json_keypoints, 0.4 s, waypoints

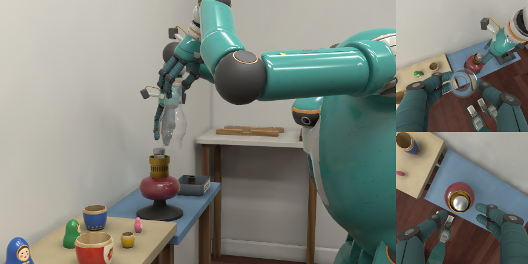R 536 -87 226, 15 2 -99, 41 -91 5, 52, tips 0 -36 145, 12 33 146, -12 34 146. L 479 75 371, 44 -30 -84, -55 -84 1, 34, tips 0 27 146, 12 -23 146, -12 -25 146. Base. Camera 286 1242 441, 11 -98 -15, -99 -11 0
{"right": {"points": [518.6, -88.5, 344.5, 521.6, -53.9, 224.2, 551.2, -119.5, 227.6], "thumb": [0.0, -35.7, 145.5], "index": [11.5, 32.6, 146.5], "middle": [-11.5, 34.4, 146.4]}, "left": {"points": [425.5, 111.1, 472.5, 463.7, 52.2, 371.5, 493.5, 97.7, 370.9], "thumb": [0.0, 27.4, 145.7], "index": [11.5, -23.4, 145.7], "middle": [-11.5, -24.8, 146.3]}, "base": [0.0, 0.0, 0.000]}

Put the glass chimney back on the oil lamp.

{"right": {"points": [433.2, -165.3, 353.8, 455.5, -112.2, 239.3, 487.1, -196.5, 241.8], "thumb": [0.0, -44.2, 145.4], "index": [11.5, 42.5, 146.3], "middle": [-11.5, 43.8, 146.2]}, "left": {"points": [467.9, 19.1, 469.3, 508.1, -35.3, 368.1, 531.4, -3.3, 368.0], "thumb": [0.0, 6.6, 138.8], "index": [11.5, -10.2, 141.6], "middle": [-11.5, -9.8, 141.4]}, "base": [0.0, -0.2, 0.000]}
